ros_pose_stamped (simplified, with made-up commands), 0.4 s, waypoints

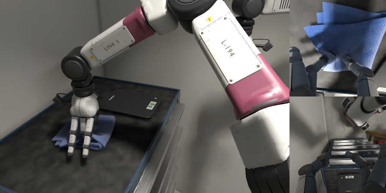R 489 -50 1113, 0 0 -100, -73 68 0, 40, tips 0 -30 145, 23 102 129, 0 28 146, -23 102 129. L 540 448 994, 5 -4 -100, 83 -56 6, 24, tips 0 22 145, 23 -99 132, 0 -20 146, -23 -103 129. Camera -31 522 1425, 80 -36 -48, -41 -91 0
right_pose: {position: {x: 0.4891, y: -0.0497, z: 1.1132}, orientation: {x: -0.400, y: 0.917, z: 0.001, w: 0.000}}
right_gripper: {position: 0.0397}
right_thumb: {thumb_x: 0.0000, thumb_y: -0.0297, thumb_z: 0.1451}
right_index: {index_x: 0.0230, index_y: 0.1020, index_z: 0.1295}
right_middle: {middle_x: 0.0000, middle_y: 0.0277, middle_z: 0.1465}
right_ring: {ring_x: -0.0230, ring_y: 0.1022, ring_z: 0.1293}
left_pose: {position: {x: 0.5403, y: 0.4484, z: 0.9942}, orientation: {x: 0.882, y: 0.470, z: 0.014, w: 0.028}}
left_gripper: {position: 0.0237}
left_thumb: {thumb_x: 0.0000, thumb_y: 0.0219, thumb_z: 0.1451}
left_index: {index_x: 0.0230, index_y: -0.0990, index_z: 0.1324}
left_middle: {middle_x: 0.0000, middle_y: -0.0196, middle_z: 0.1464}
left_ring: {ring_x: -0.0230, ring_y: -0.1031, ring_z: 0.1285}

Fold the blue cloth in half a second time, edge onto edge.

right_gripper: {position: 0.0404}
right_thumb: {thumb_x: 0.0000, thumb_y: -0.0298, thumb_z: 0.1450}
right_index: {index_x: 0.0230, index_y: 0.1022, index_z: 0.1293}
right_middle: {middle_x: 0.0000, middle_y: 0.0284, middle_z: 0.1464}
right_ring: {ring_x: -0.0230, ring_y: 0.1019, ring_z: 0.1296}
left_pose: {position: {x: 0.5447, y: 0.4452, z: 0.9934}, orientation: {x: 0.882, y: 0.470, z: 0.014, w: 0.028}}
left_gripper: {position: 0.0000}
left_thumb: {thumb_x: 0.0000, thumb_y: 0.0127, thumb_z: 0.1421}
left_index: {index_x: 0.0230, index_y: -0.0927, index_z: 0.1374}
left_middle: {middle_x: 0.0000, middle_y: -0.0060, middle_z: 0.1421}
left_ring: {ring_x: -0.0230, ring_y: -0.0940, ring_z: 0.1363}
